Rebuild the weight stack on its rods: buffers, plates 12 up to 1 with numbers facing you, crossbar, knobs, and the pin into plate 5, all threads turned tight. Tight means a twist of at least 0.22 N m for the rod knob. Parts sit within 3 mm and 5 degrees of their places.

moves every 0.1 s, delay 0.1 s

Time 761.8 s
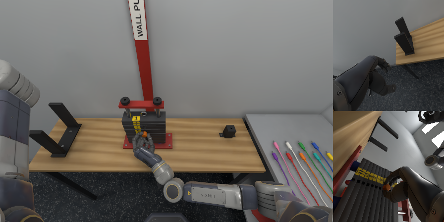C548 R476631333496497600403475496013t514533624i524561625m506561625r490543555l478542551e580624272 L363612274499600500545500411044t515483625i523423626m506423625r490460566l479461560e414548308 E500548

R501499505
hold
hold
R501500502
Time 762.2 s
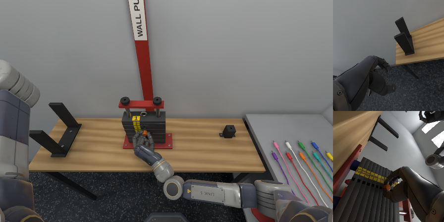C548 R476631334496497600403475495013t514533624i524561625m506561625r490543555l478542551e580624272 L363612274499600500545500411044t515483625i523423626m506423625r490460566l479461560e414548309 E500548

hold
Rt502514496i498491497m500494498
R501500501t501506499i499497499m500498499
R501500500t500499500i500501500m500501500
Rt500498500i500502500m500502500
Rt500497500i500503500m500503500
R501499499t500497500i500504500m500504500
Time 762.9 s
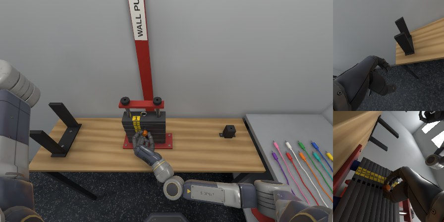C548 R476632334496497600403475496018t514530624i524563625m506563625r490543555l478542551e580624272 L363612274499600500545500411044t515483625i523423626m506423625r490460566l479461560e414548308 E500548

R501499498t501492499i500509500m500508500r500499502l500499501
Rt501493500m500507501r500498506l501498505
Rr500499504l500498504
R501499493m500502500r500499506l501499506
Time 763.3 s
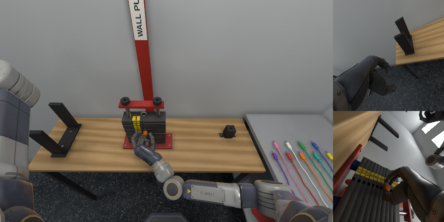C548 R476631334496497600403475496033t515523624i524571625m506571625r490541559l479540554e580623272 L363612274499600500545500411044t515483625i523423626m506423625r490460566l479461560e414548308 E500548

R501499486m500501500r500499505
R501499482r500499505l501500504
R501498480r500500502l500500502e501503493
R501495478e502503492
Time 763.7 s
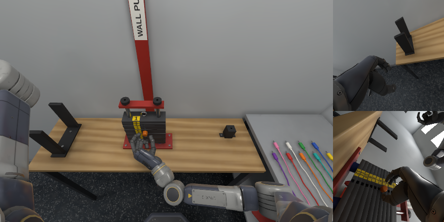C548 R476631328496497600403475495035t515521624i524572625m506572625r490540566l479539559e581624270 L363612274499600500545500411044t515483625i523423626m506423625r490460566l479461560e414548308 E500548

R501490477e502502494
R501487474e502501495
R501486472e501501496
R501488476e500501497
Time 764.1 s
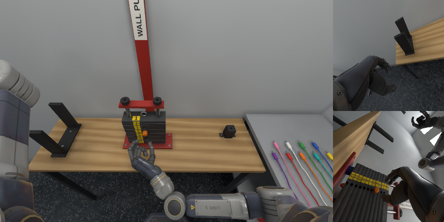C548 R476628319496497600403475495035t515521624i524572625m506572625r490540566l479539560e582625268 L363612274499600500545500411044t515483625i523423626m506423625r490460566l479461560e414548308 E500548

R501491483e499501498
R500495491e499501499
Re500500499
hold
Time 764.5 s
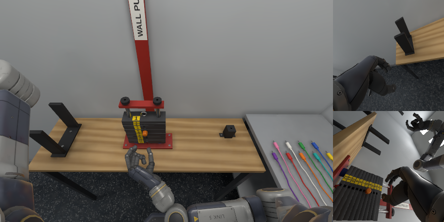C548 R476624312496497600403475496035t515521624i524572625m506572625r490540566l479539560e582625267 L363612274499600500545500411044t515483625i523423626m506423625r490460566l479461560e414548308 E500548

hold
hold
hold
hold
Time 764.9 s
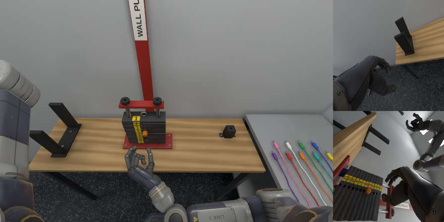C548 R476624312496497600403475496035t515521624i524572625m506572625r490540566l479539560e581625267 L363612274499600500545500411044t515483625i523423626m506423625r490460566l479461560e414548308 E500548

hold
hold
hold
hold
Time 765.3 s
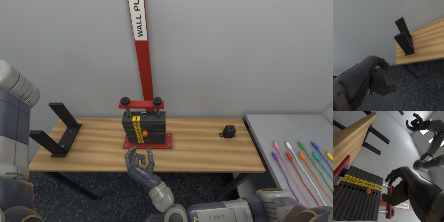C548 R476624312496497600403475496035t515521624i524572625m506572625r490540566l479539560e581625267 L363612274499600500545500411044t515483625i523423626m506423625r490460566l479461560e414548308 E500548

done
